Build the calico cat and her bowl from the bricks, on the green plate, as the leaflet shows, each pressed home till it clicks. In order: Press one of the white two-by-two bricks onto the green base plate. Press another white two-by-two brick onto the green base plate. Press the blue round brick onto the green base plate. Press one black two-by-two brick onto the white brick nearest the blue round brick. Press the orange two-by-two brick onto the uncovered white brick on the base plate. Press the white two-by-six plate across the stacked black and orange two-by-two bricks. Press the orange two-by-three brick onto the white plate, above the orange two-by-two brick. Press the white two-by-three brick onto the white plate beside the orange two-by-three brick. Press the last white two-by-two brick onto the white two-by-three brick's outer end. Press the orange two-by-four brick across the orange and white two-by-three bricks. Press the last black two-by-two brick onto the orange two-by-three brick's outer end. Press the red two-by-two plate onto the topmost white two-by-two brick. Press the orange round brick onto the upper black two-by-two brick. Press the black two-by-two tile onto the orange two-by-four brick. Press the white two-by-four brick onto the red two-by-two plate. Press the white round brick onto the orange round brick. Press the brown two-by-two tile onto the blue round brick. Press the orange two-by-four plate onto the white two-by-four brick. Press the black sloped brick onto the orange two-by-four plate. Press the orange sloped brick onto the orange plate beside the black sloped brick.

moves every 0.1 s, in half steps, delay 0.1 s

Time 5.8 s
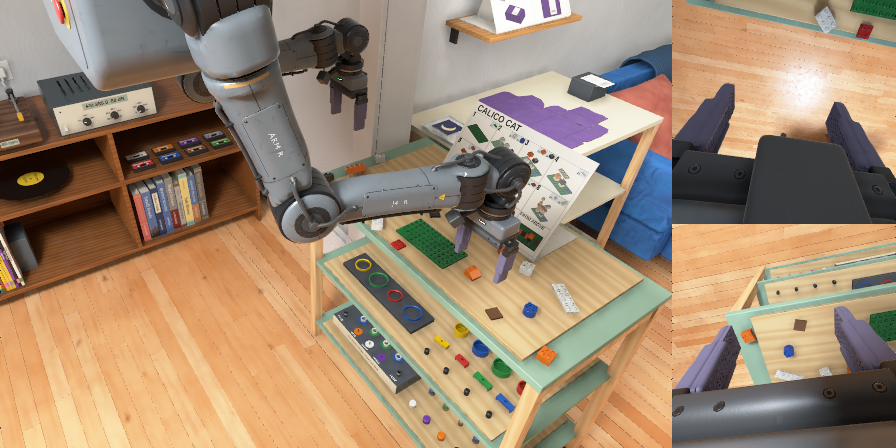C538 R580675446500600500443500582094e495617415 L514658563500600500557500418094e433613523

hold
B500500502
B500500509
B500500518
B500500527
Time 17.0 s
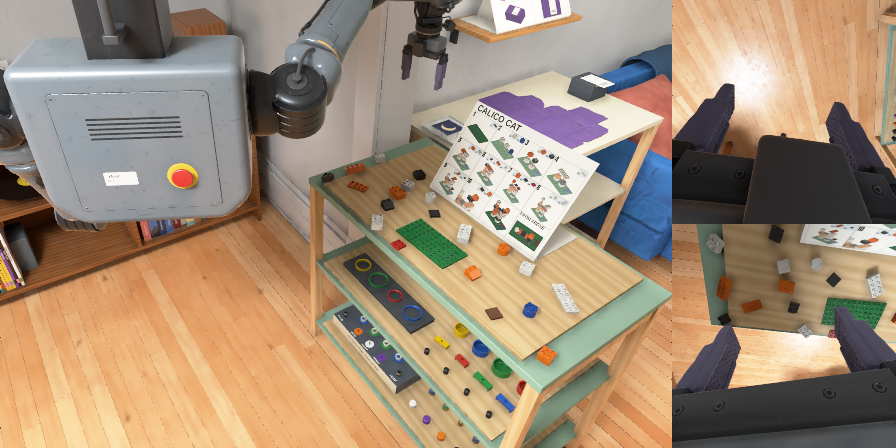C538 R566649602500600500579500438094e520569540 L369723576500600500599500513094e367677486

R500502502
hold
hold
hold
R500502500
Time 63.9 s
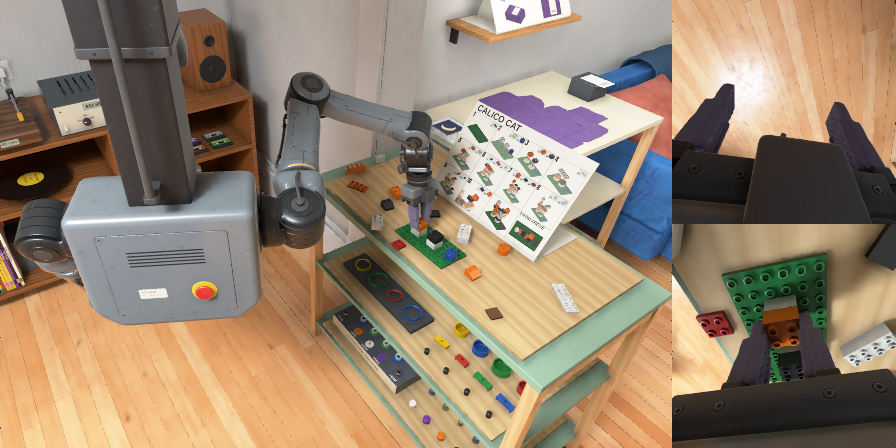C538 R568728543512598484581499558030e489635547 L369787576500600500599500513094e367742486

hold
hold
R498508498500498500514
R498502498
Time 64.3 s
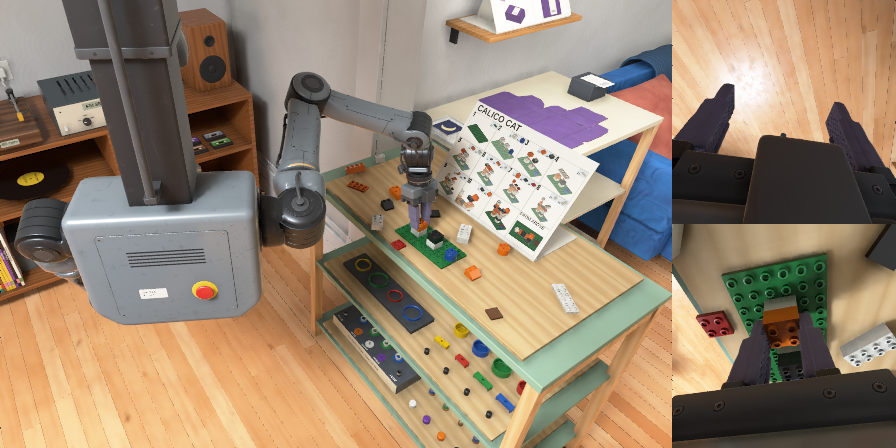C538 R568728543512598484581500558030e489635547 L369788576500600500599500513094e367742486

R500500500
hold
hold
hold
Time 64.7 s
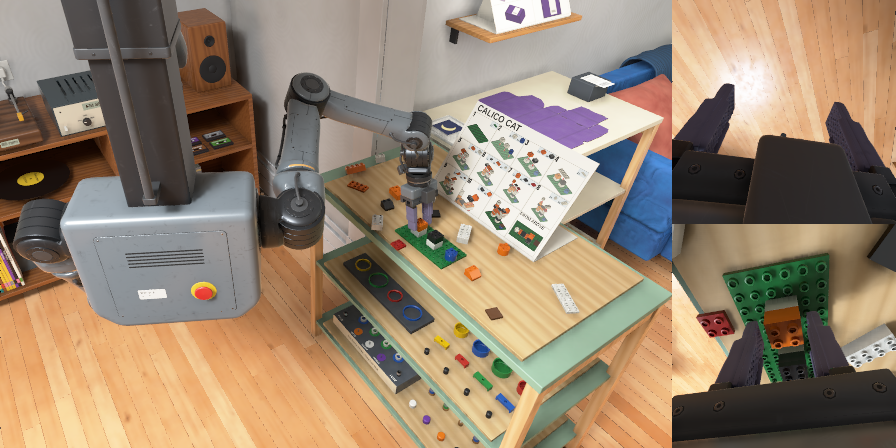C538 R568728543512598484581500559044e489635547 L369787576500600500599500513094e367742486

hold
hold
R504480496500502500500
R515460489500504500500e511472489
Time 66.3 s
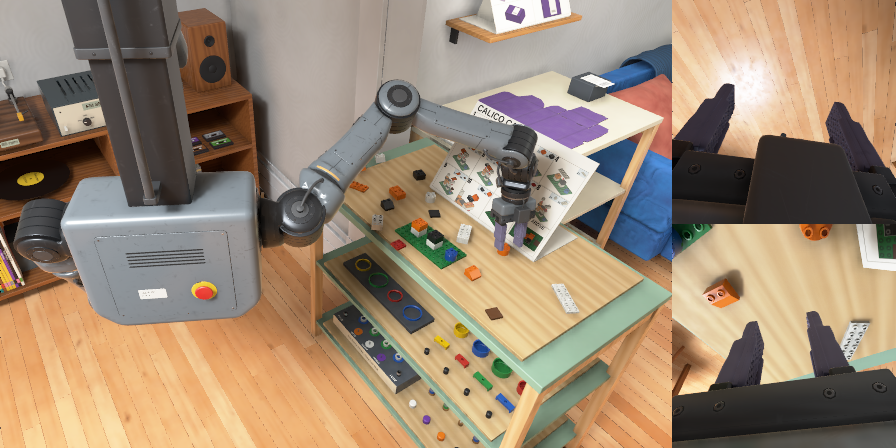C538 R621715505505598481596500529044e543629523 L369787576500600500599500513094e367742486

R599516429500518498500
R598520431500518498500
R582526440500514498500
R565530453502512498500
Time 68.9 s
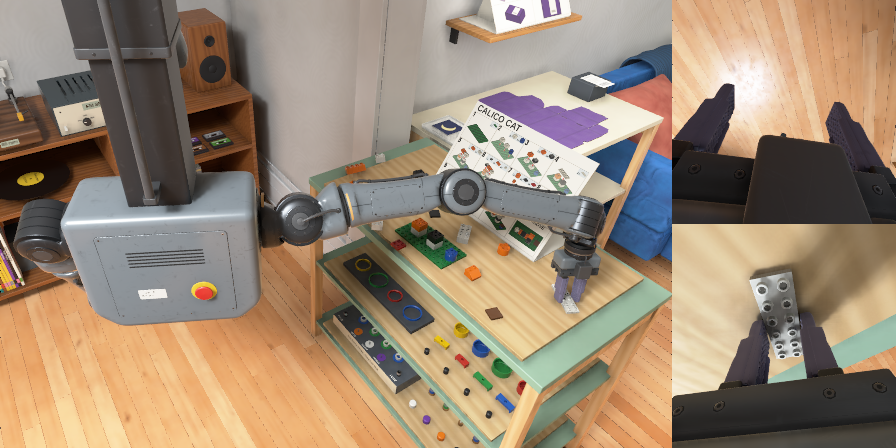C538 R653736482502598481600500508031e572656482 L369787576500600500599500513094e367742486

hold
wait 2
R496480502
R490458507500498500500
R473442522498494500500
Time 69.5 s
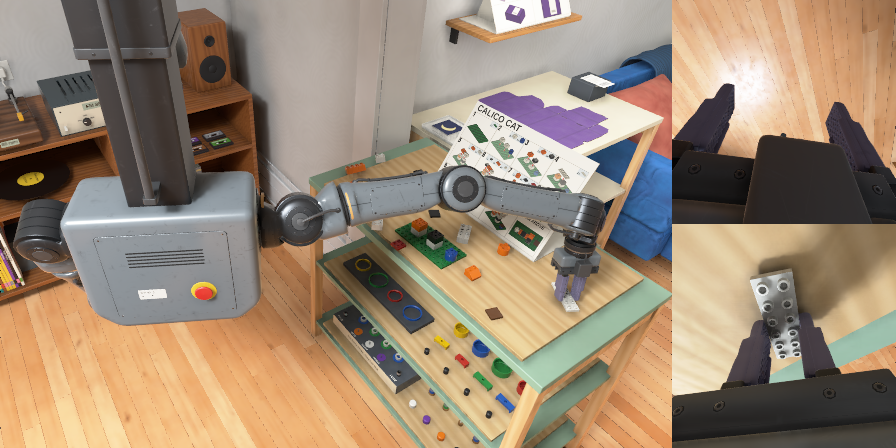C538 R653733482502598481600500509030e572654483 L369787576500600500599500513094e367742486

R448438536498490500500
R425444551500486500500
R410456562500484502500e424436619
R402468565500482502500
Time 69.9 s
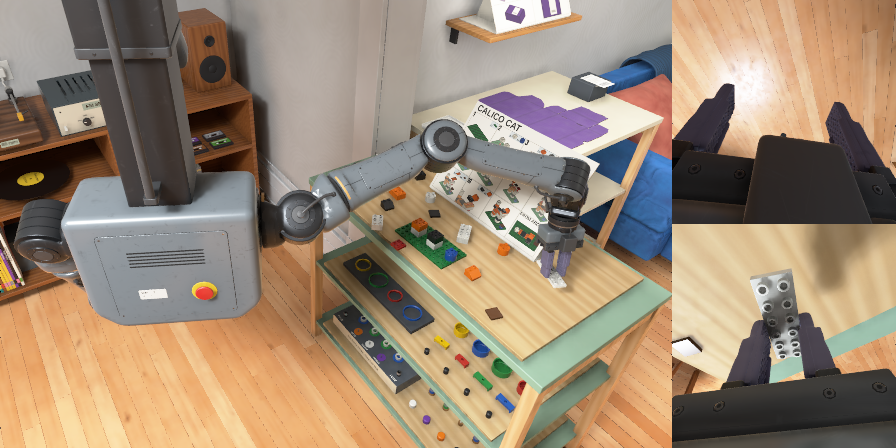C538 R640720491505598481598499518030e563640500 L369788576500600500599500513094e367742486

R402478565500482502500
R402484567500482502500
R402488567500480502500
R400494567500480502500
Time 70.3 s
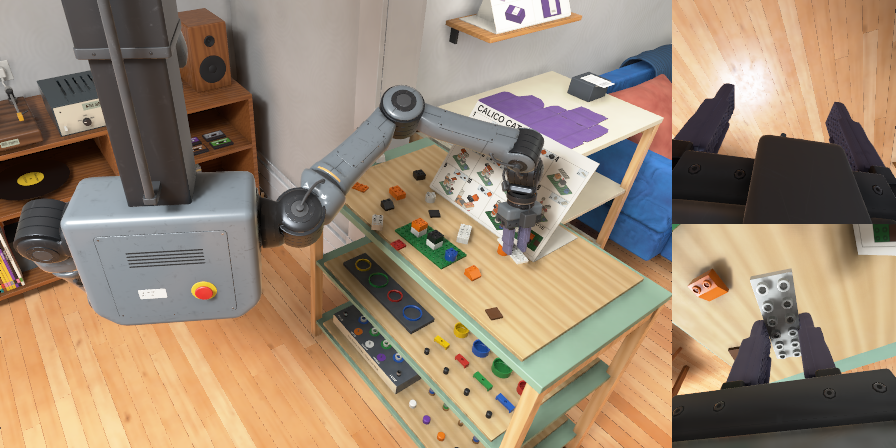C538 R619715506507598482595499531030e543632524 L369788576500600500599500513094e367742486

R402498567498482502500
R402500567498482502500
R402504565500480500500e397496543
R402508565500480500500
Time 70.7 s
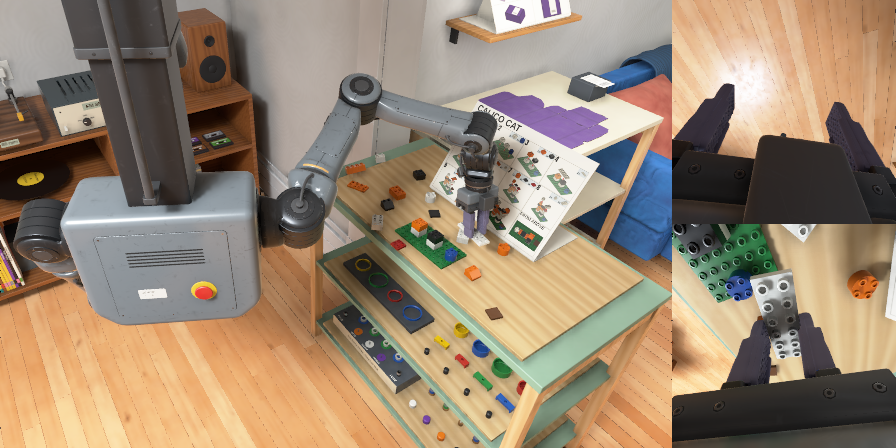C538 R597715521509598482589500545030e520632539 L369787576500600500599500513094e367742486

R406514565500482502500
R420518556500484502500
R437522542500488500500
R462524527500494500500
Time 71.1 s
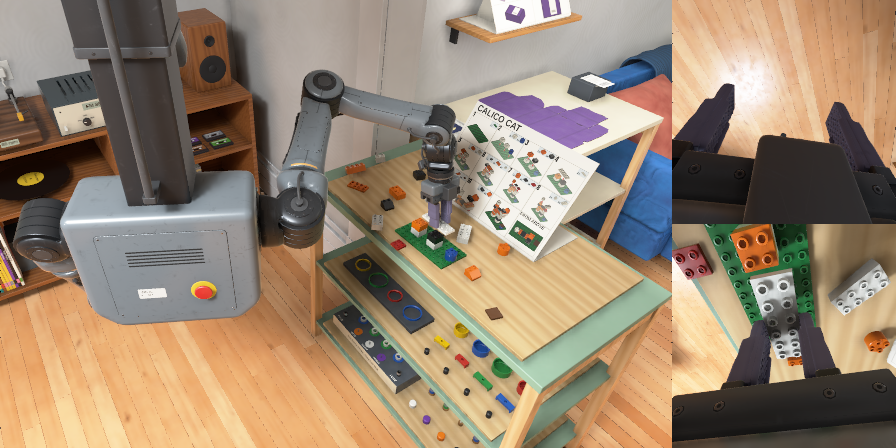C538 R577718533511598484582500557030e498633545 L368787576500600500599500513094e367742486

R483522511
R496512504500498500500
hold
hold
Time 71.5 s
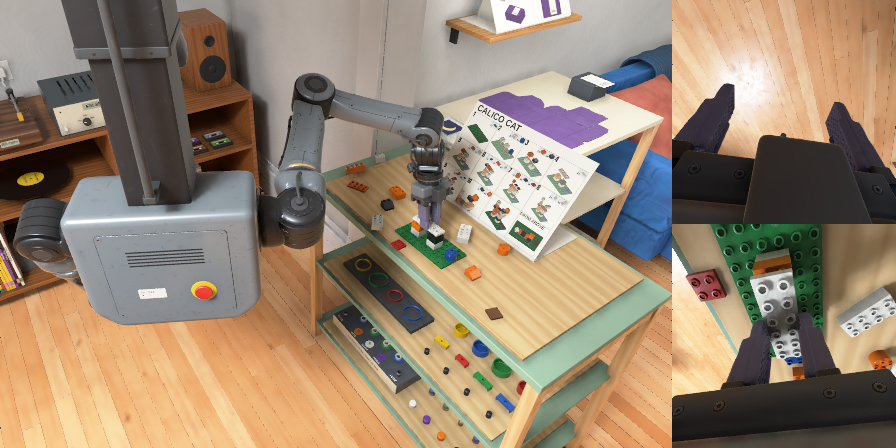C538 R573722536512598484581500559030e493636547 L369787576500600500599500513094e367742486

hold
R500504500
R500510500
R500512500500502502500
R500510500
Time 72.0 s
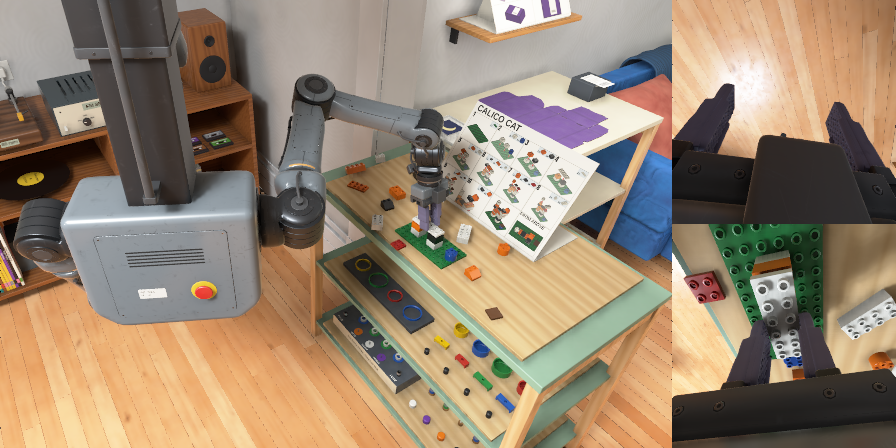C538 R573724536512598484581500559030e493636547 L369787576500600500599500513094e367742486

R498510498500500500500
R496516496
R494522496
R494528494
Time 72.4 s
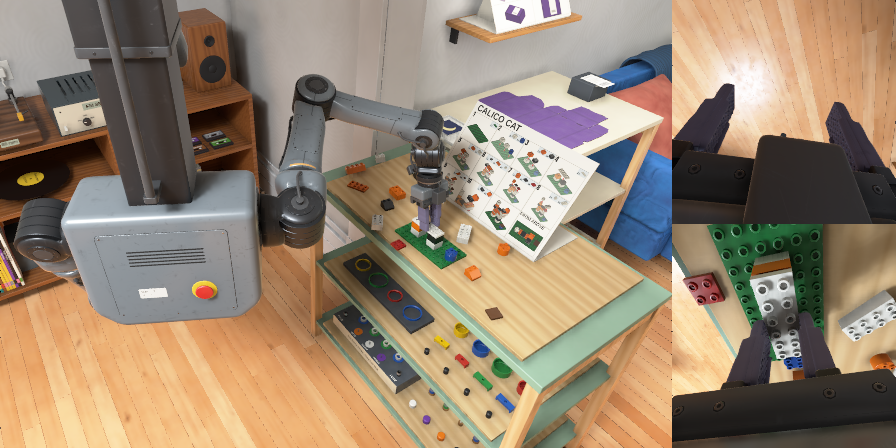C538 R573724536512598484581500558030e493637547 L369787576500600500599500513094e367742486

hold
hold
hold
R496510496500500502514
R498500498
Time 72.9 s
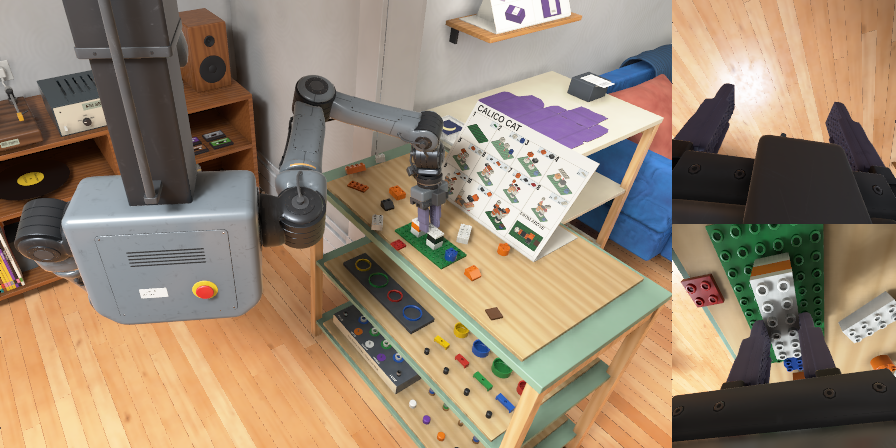C538 R573725536512598484581499558030e493637547 L369788576500600500599500513094e367742486

R500498498
hold
R502498502
hold
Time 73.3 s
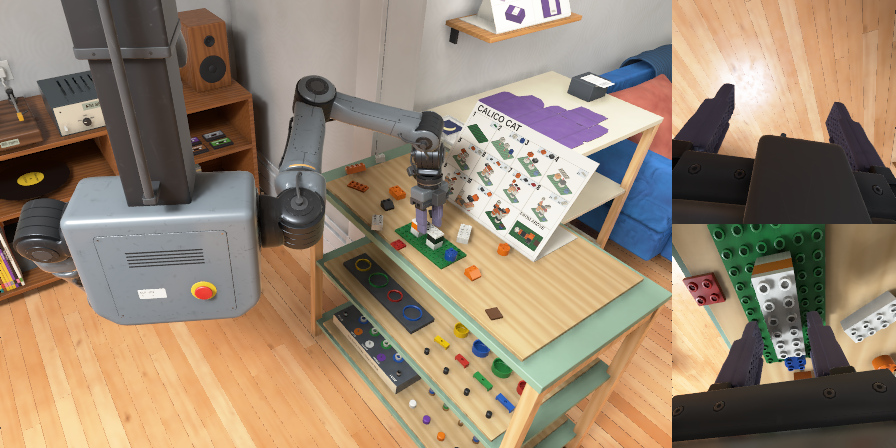C538 R573725536511598484581500558044e493637547 L369787576500600500599500513094e367742486

hold
hold
R497484508
R493468520502502500500
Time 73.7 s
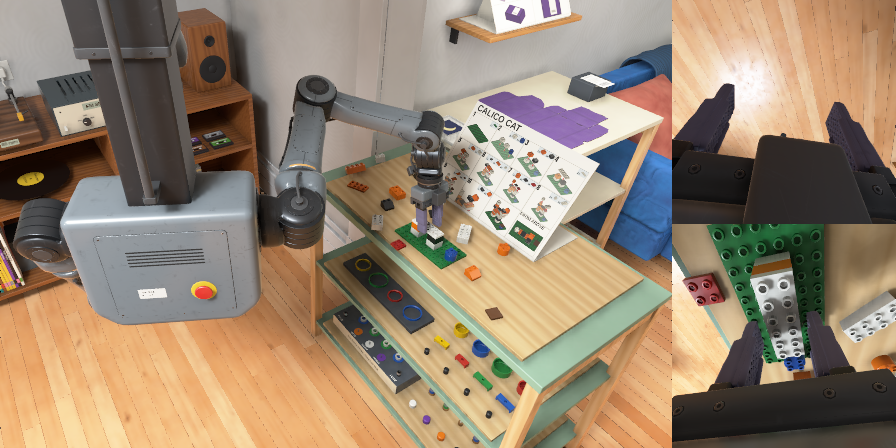C538 R573724536511598484581500558044e493637547 L369787576500600500599500513094e367742486

R487468549504504502500
R477476576506506506500e497468486
R472484594508506505500e501470486
R469492602508508505500e505478490
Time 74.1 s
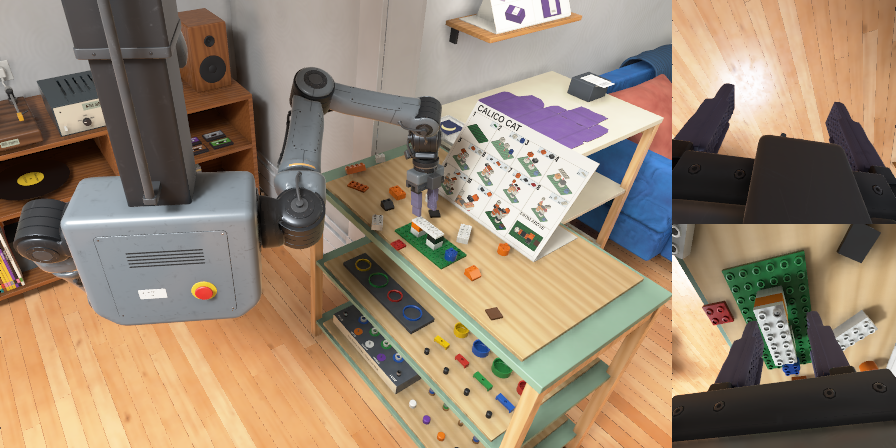C538 R569718549508599488583500556044e492631545 L369788576500600500599500513094e367742486

R467498606508508505500
R469504606510508505500
R469512604510508505500
R471518600510508505500
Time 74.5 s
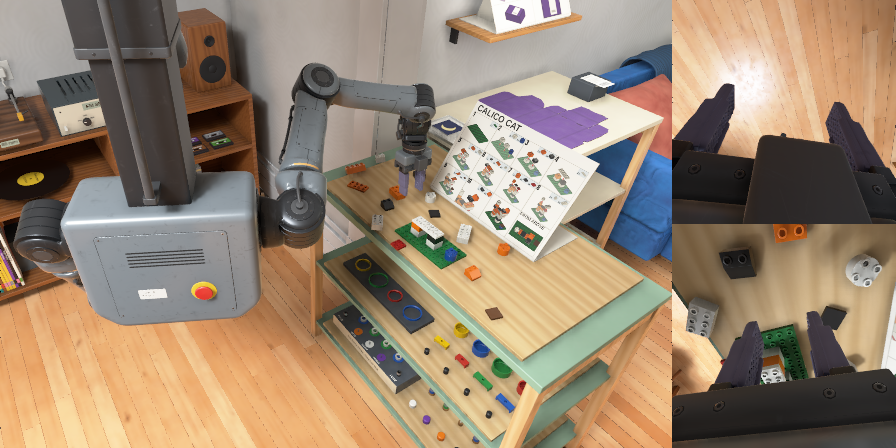C538 R562718573504600494586500550044e494628543 L369787576500600500599500513094e367742486

R474526584508506505500
R480530565506504504500
R489528541506502502500
R495524520
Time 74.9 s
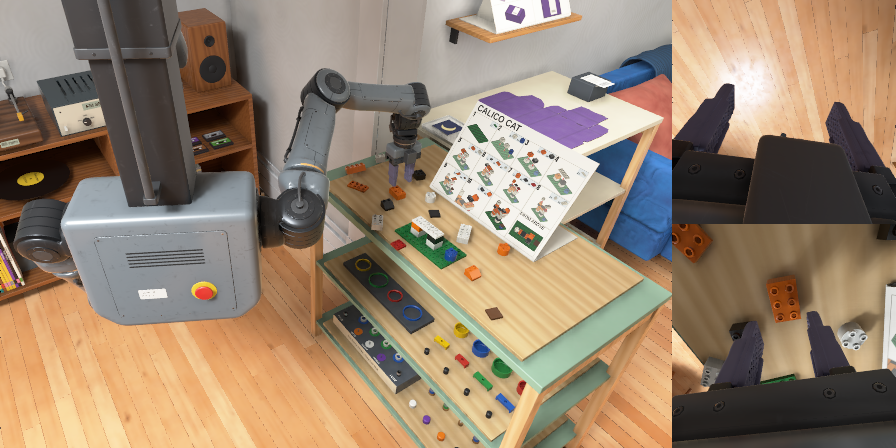C538 R557723590500600499588500547044e500632544 L369787576500600500599500513094e367742486

R498516506
hold
hold
hold
R502512500500502500500
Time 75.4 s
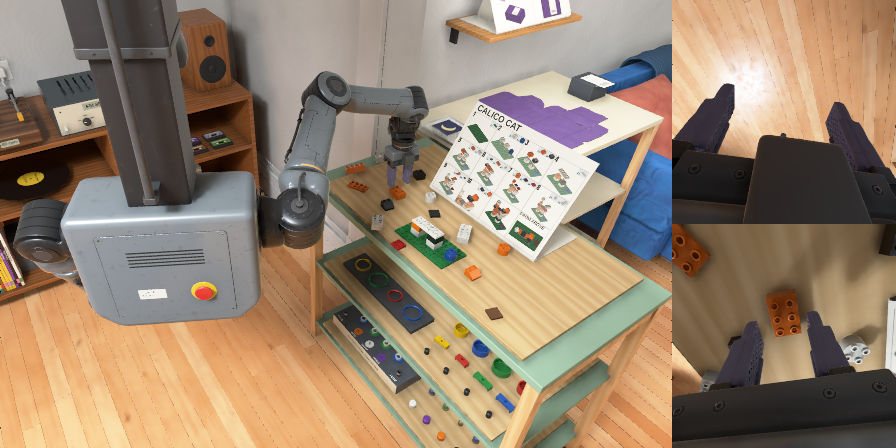C538 R556726591500600500588500547044e500634545 L369787576500600500599500513094e367742486

R502526500
R500534500
R500534500
R500528500
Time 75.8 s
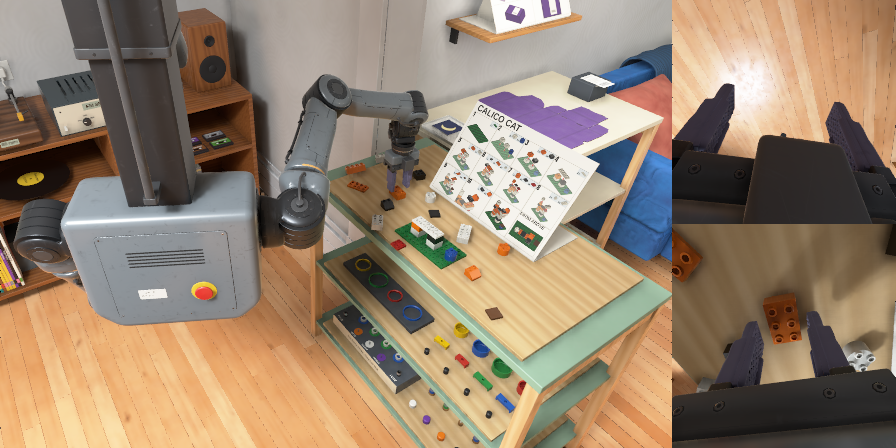C538 R557731591500600500589500546044e501637546 L369787576500600500599500513094e367742486

R500520500
R500510500
hold
hold
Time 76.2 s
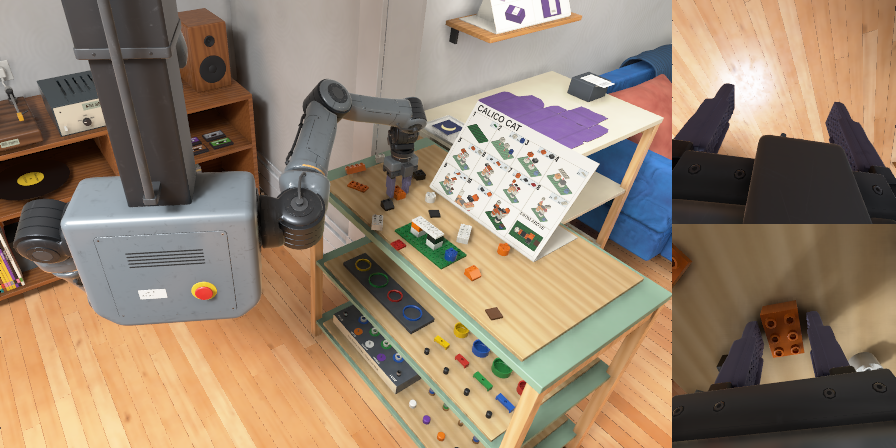C538 R557735591500600500589500546044e501640547 L369787576500600500599500513094e367742486

R500500500500500500474
hold
hold
hold
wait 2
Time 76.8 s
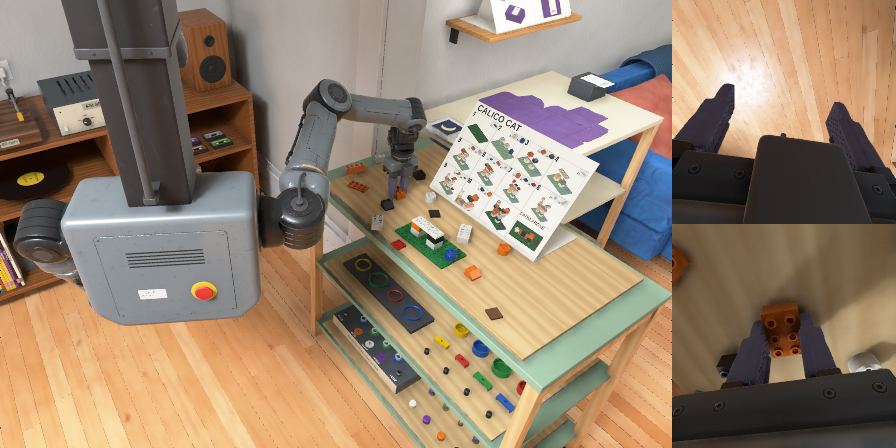C538 R557735591500600500589500546031e501640547 L369787576500600500599500513094e367742486

hold
hold
R500482498
R501462492500498500500e499468490
R508446473e493458486
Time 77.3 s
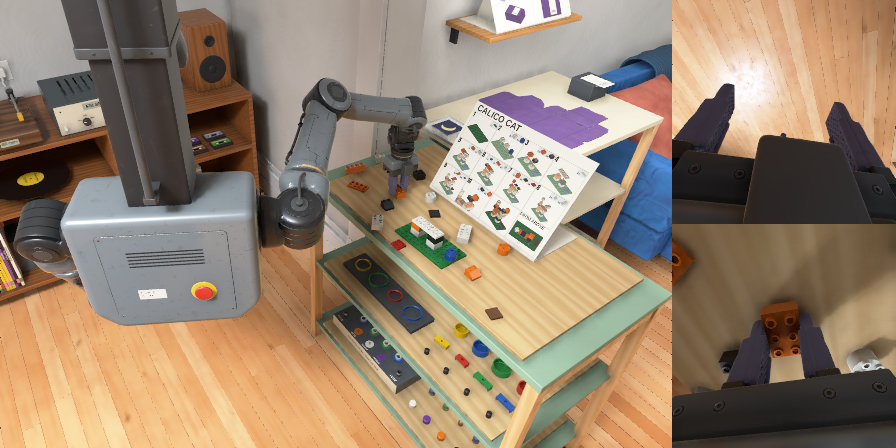C538 R556733591500600500589500546030e501639547 L369787576500600500599500513094e367742486

R513440451500496500500
R517446427500492500500
R520458410498492500500
R523470402498492502500
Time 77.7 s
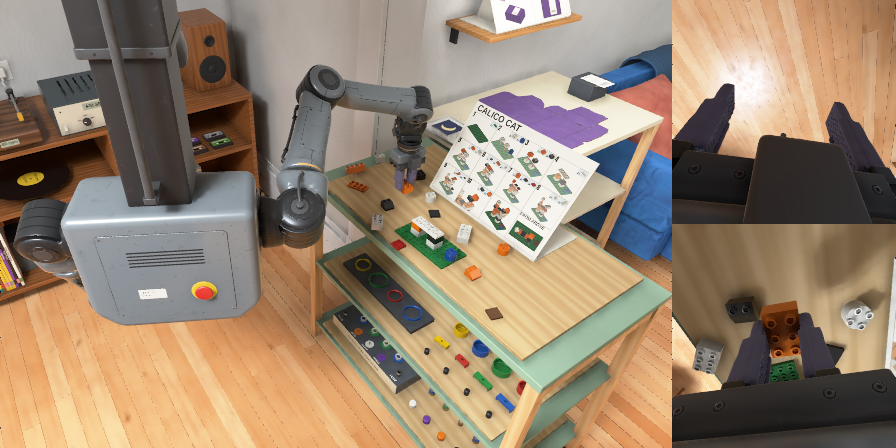C538 R560720578500600501587499550030e497630544 L369787576500600500599500513094e367742486

R525480400498490502500
R527488400500490500500e500488494
R525496402500492500500e506492496
R520504414498494500500e512494497
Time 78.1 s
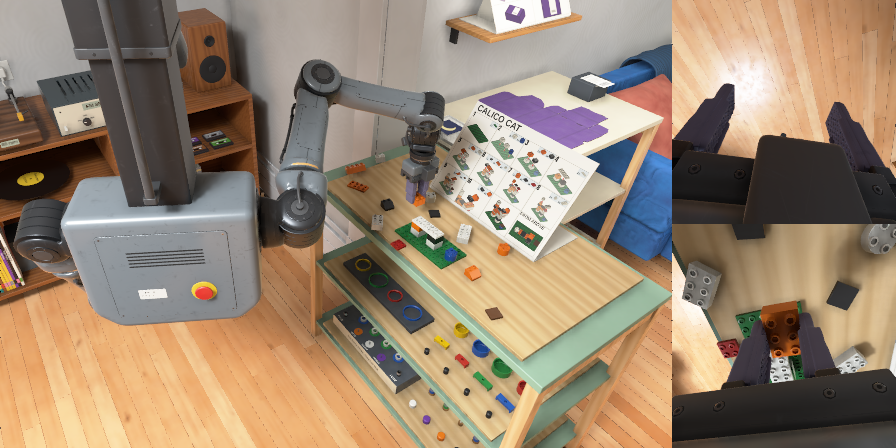C538 R566716556500600501583500556030e495626542 L369787576500600500599500513094e367742486

R515510431498494500500e515486491
R511516457e514490493
R506518478500498500500e508502499
R503510492
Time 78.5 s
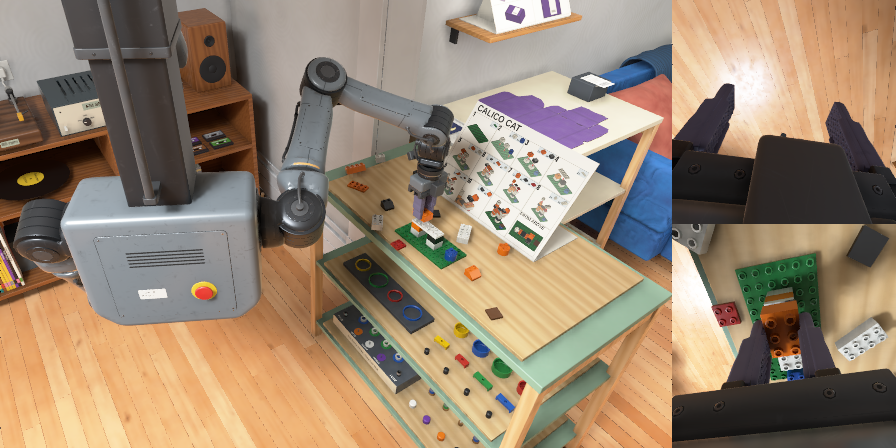C538 R569719543500600500581500559030e499624541 L369788576500600500599500513094e367742486

hold
hold
hold
R498506500
R498510500
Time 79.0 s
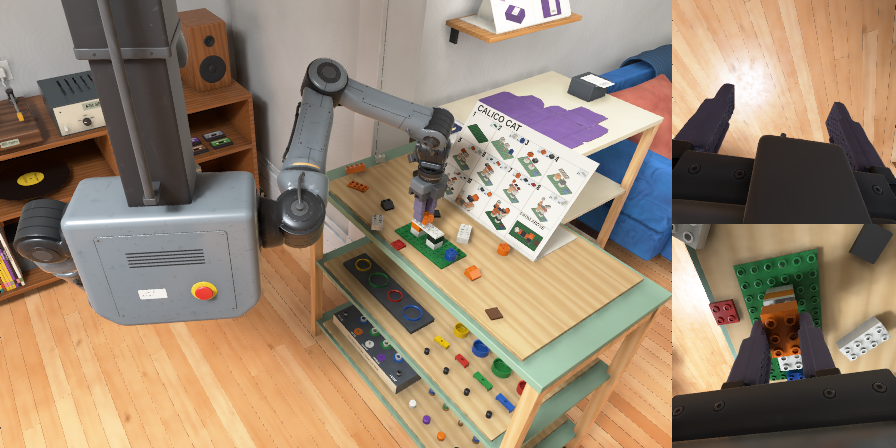C538 R569720542500600500581500559030e499624541 L369787576500600500599500513094e367742486

R498510498
R500510498
R498512498
R496516498
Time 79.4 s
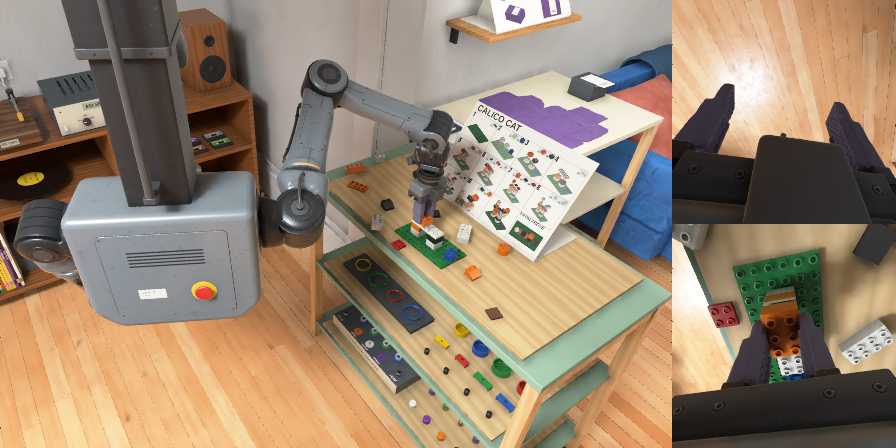C538 R569722542500600501581500559030e499625542 L369787576500600500599500513094e367742486

R496522496
R494524496
R494522494
hold
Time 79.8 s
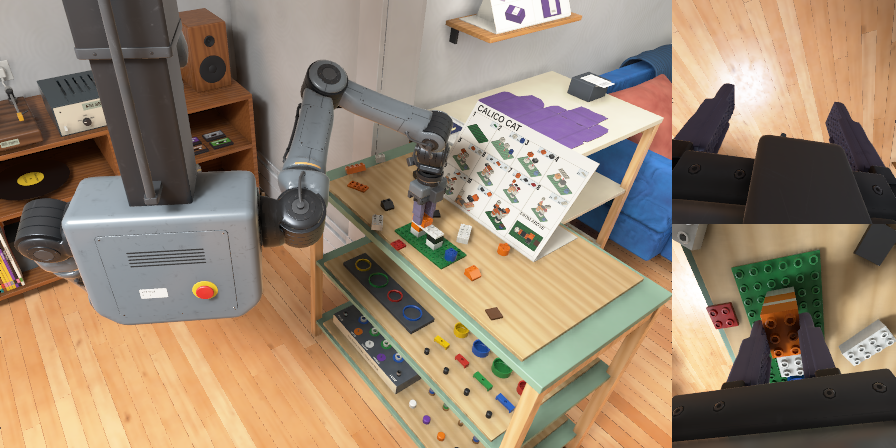C538 R569723542500600500581500559030e499626542 L369787576500600500599500513094e367742486

hold
R496512498500500500514
R498502498
R500500498
hold
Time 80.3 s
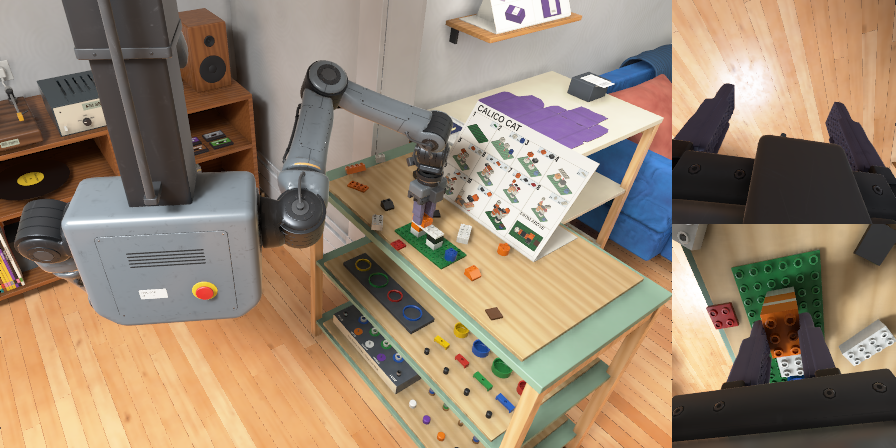C538 R569723542500600500581500559030e499626542 L369788576500600500599500513094e367742486

R502498502
hold
hold
hold
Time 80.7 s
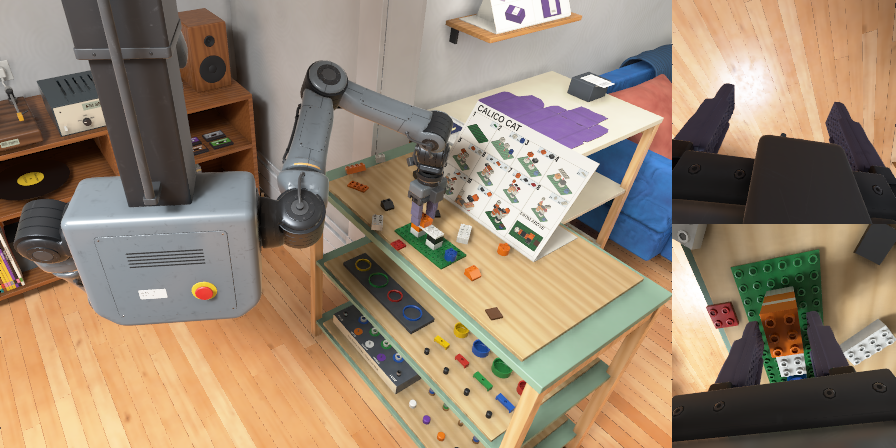C538 R569722542500600500581500559044e499626542 L369787576500600500599500513094e367742486

R500484500
R500466496500502500500
R503454480500510500500
R505450460500518500500
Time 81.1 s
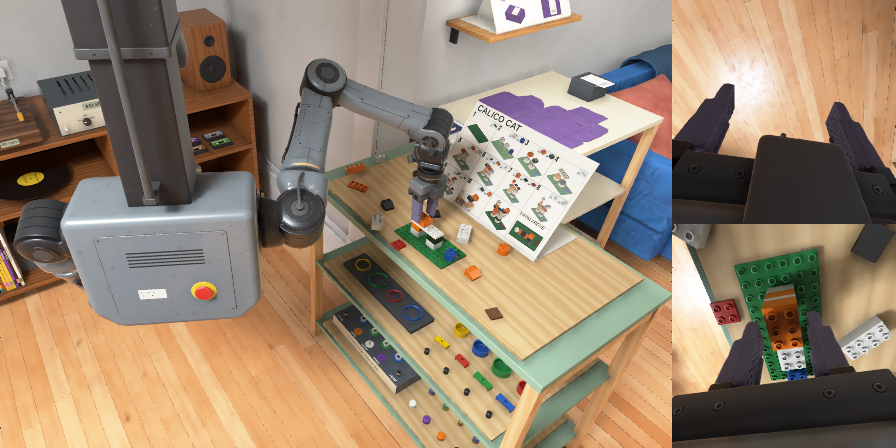C538 R569719542500600500581500558044e498624541 L369787576500600500599500513094e367742486

R507462449500524500500
R506480447498524500500e509478485
R505494458498520500500
R502502474500512500500
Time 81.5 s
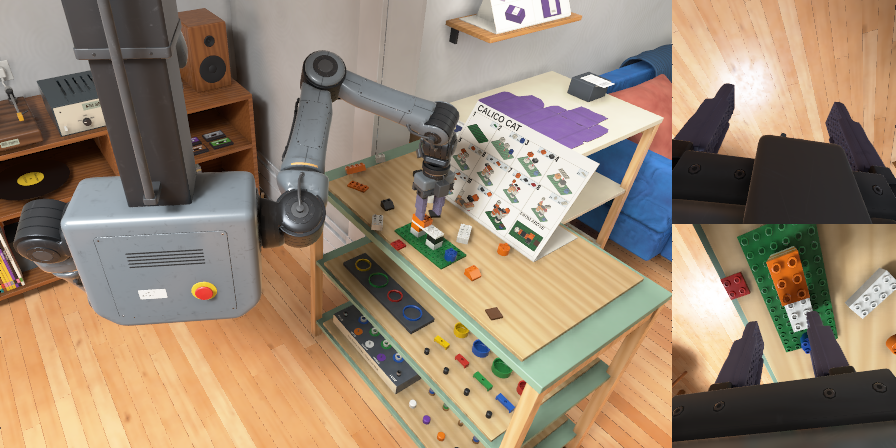C538 R570711531500600500590500544044e499618537 L369787576500600500599500513094e367742486

R501504488500506500500
hold
hold
B501500500
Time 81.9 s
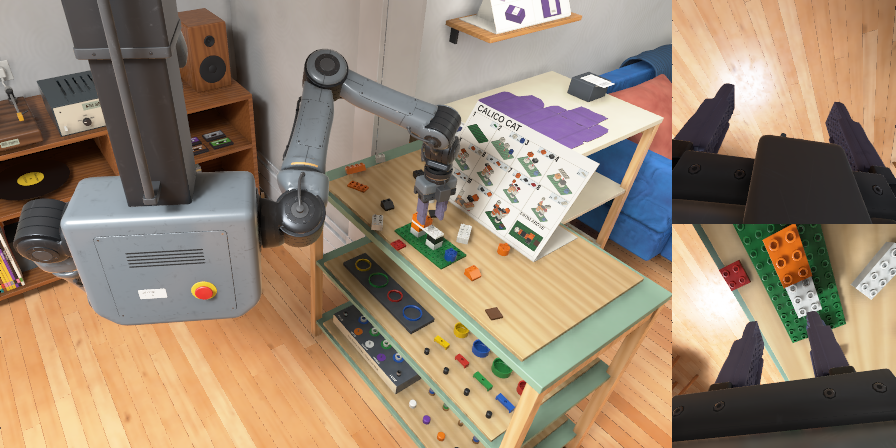C538 R571711528500600500592500539044e500618537 L369787576500600500599500513094e367742486

B507503504
B519508512
B532513521
B542519527
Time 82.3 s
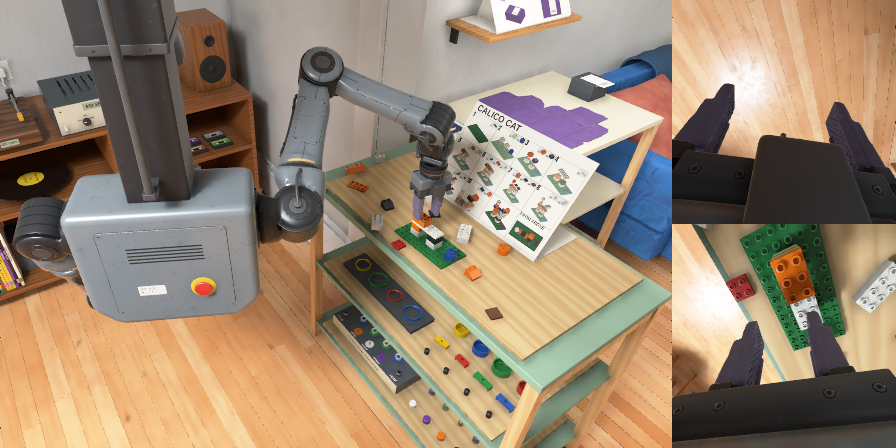C538 R567711535500600500591500541044e496618542 L364788578500600500599500515094e365742488

B549523532
B553524534
B552523533
B547520530
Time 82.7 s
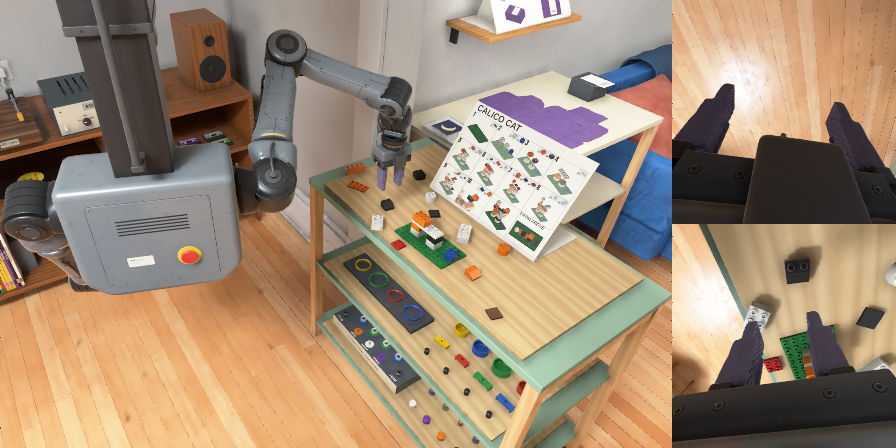C538 R543711570500600500587500550044e475618567 L337787593500600500597500525094e349742501

B539517525
B529512519
B516506511
hold
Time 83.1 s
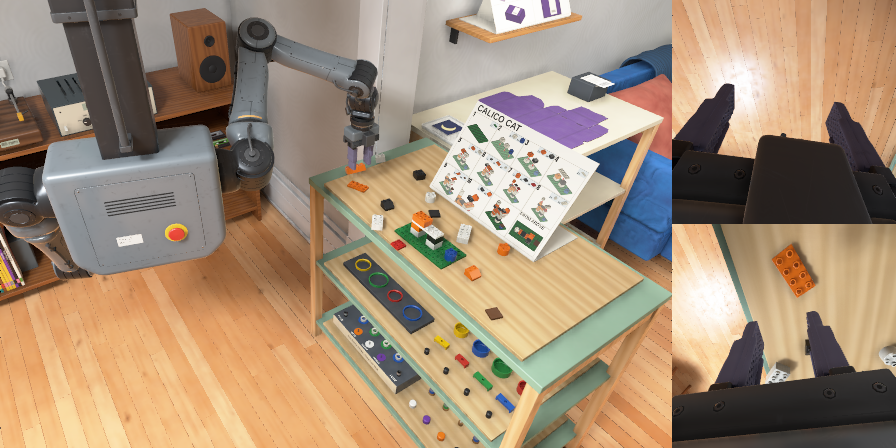C538 R524711594500600500583500556044e455618587 L317787602500600500595500532094e335742512

hold
hold
hold
hold
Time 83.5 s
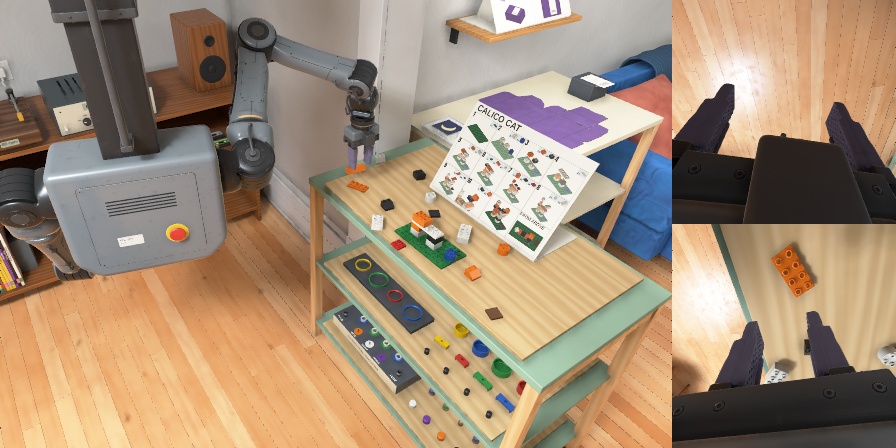C538 R526711592500600500583500556044e454618588 L319788600500600500595500532094e334742512

hold
hold
hold
hold
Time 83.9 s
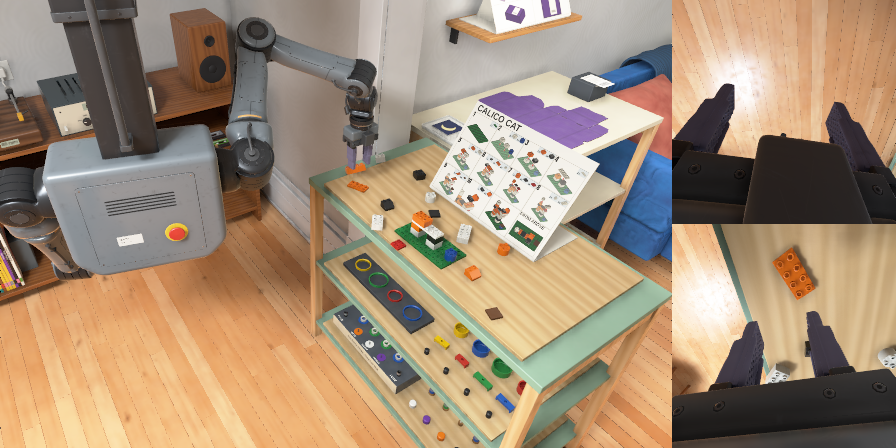C538 R525711593500600500583500556044e454618588 L318788601500600500595500532094e334742512

hold
R505496484500508500500
R514492463500518500500
R522496440500530500500
